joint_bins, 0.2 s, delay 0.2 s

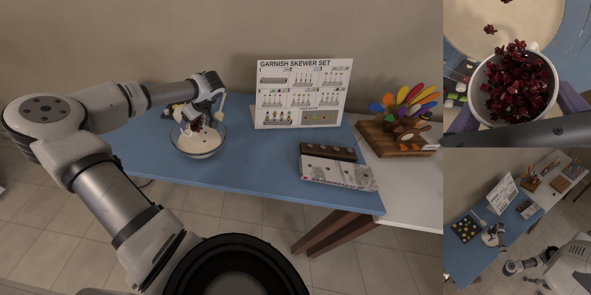R joints -68 109 100 107 106 81 78, 764 229 140, 26 46 -85, -87 50 0, 80. Torso joints 679. Base. Head 10 49. Camera 247 14 607, 64 12 -76, 18 -98 0

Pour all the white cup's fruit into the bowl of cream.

128 123 128 133 145 135 121 172 128 128 128 128 128 128
